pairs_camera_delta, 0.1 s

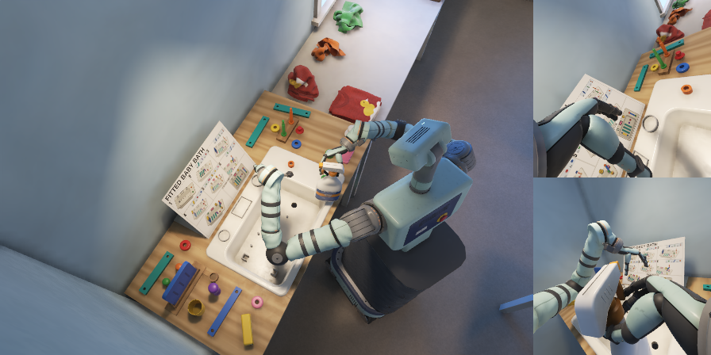R 245 -17 1416, -12 99 2, -98 -12 15, 36, tips 12 12 104, 17 73 106, 4 48 106. L -8 5 1475, 8 47 88, 51 74 -44, 81, tips 13 10 103, 18 -89 104, 3 -90 105. Base. Camera 1597, -8 -47 -88

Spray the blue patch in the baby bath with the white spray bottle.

R: position x=+1 y=+34 z=-8 rotation rx=-1.0 ry=-4.0 rz=-7.8 grip=-15 thumb thumb_x=+4 thumb_y=+17 thumb_z=-3 index index_x=+1 index_y=-8 index_z=+0 middle middle_x=+0 middle_y=-8 middle_z=-3 | L: position x=+0 y=+0 z=+0 rotation rx=+0.0 ry=-0.1 rz=+0.0
